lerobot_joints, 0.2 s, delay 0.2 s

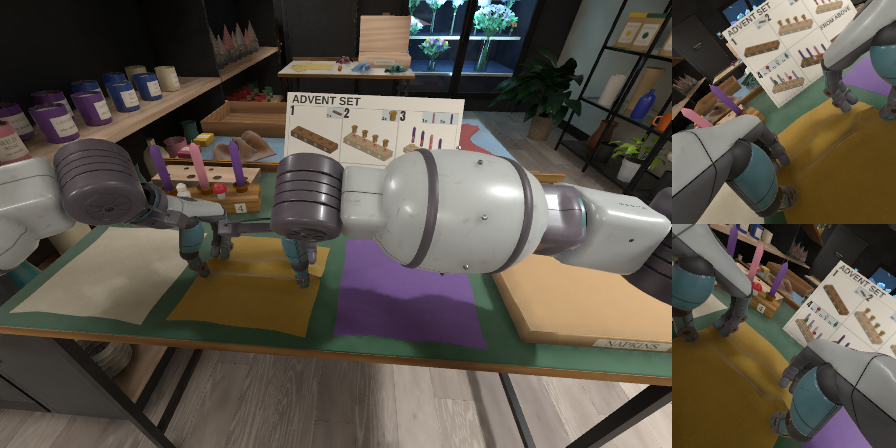R joints 117 25 -84 120 48 -92 83, 659 95 41, -1 0 -100, 99 14 -1, 41, tips 21 28 153, 30 89 154, 6 89 154. L joints 109 72 -75 125 62 -67 46, 671 279 38, -4 0 -100, -98 21 4, 34, tips 21 -31 153, 30 -85 154, 6 -85 154. Torso joints 283. Base. Head 4 37. Camera 264 6 446, 80 6 -60, 7 -100 0
{"right_j1.pos": 117.0, "right_j2.pos": 25.4, "right_j3.pos": -84.1, "right_j4.pos": 119.6, "right_j5.pos": 47.6, "right_j6.pos": -91.7, "right_j7.pos": 82.9, "right_grip.pos": 34, "right_thumb_x.pos": 21.5, "right_thumb_y.pos": 27.9, "right_thumb_z.pos": 153.1, "right_index_x.pos": 29.9, "right_index_y.pos": 88.9, "right_index_z.pos": 154.5, "right_middle_x.pos": 6.0, "right_middle_y.pos": 88.9, "right_middle_z.pos": 154.4, "left_j1.pos": 109.3, "left_j2.pos": 71.6, "left_j3.pos": -74.6, "left_j4.pos": 125.4, "left_j5.pos": 61.7, "left_j6.pos": -66.7, "left_j7.pos": 45.7, "left_grip.pos": 28, "left_thumb_x.pos": 21.4, "left_thumb_y.pos": -31.0, "left_thumb_z.pos": 152.8, "left_index_x.pos": 29.8, "left_index_y.pos": -84.9, "left_index_z.pos": 154.4, "left_middle_x.pos": 5.9, "left_middle_y.pos": -85.2, "left_middle_z.pos": 154.3, "t1.pos": 283.4, "forward.pos": 0.0, "left.pos": 0.0, "turn_left.pos": 0.0, "pan.pos": 4.0, "tilt.pos": 37.0}

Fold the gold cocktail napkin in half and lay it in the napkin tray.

{"right_j1.pos": 116.7, "right_j2.pos": 25.4, "right_j3.pos": -84.2, "right_j4.pos": 120.0, "right_j5.pos": 47.4, "right_j6.pos": -91.9, "right_j7.pos": 83.2, "right_grip.pos": 44, "right_thumb_x.pos": 21.3, "right_thumb_y.pos": 20.2, "right_thumb_z.pos": 153.1, "right_index_x.pos": 29.9, "right_index_y.pos": 95.1, "right_index_z.pos": 154.5, "right_middle_x.pos": 6.0, "right_middle_y.pos": 96.2, "right_middle_z.pos": 154.4, "left_j1.pos": 109.1, "left_j2.pos": 71.6, "left_j3.pos": -74.7, "left_j4.pos": 125.4, "left_j5.pos": 61.5, "left_j6.pos": -66.5, "left_j7.pos": 45.7, "left_grip.pos": 39, "left_thumb_x.pos": 21.2, "left_thumb_y.pos": -23.1, "left_thumb_z.pos": 152.8, "left_index_x.pos": 29.8, "left_index_y.pos": -92.9, "left_index_z.pos": 154.5, "left_middle_x.pos": 5.9, "left_middle_y.pos": -92.2, "left_middle_z.pos": 154.4, "t1.pos": 283.4, "forward.pos": 0.0, "left.pos": 0.2, "turn_left.pos": 0.0, "pan.pos": 4.0, "tilt.pos": 37.0}
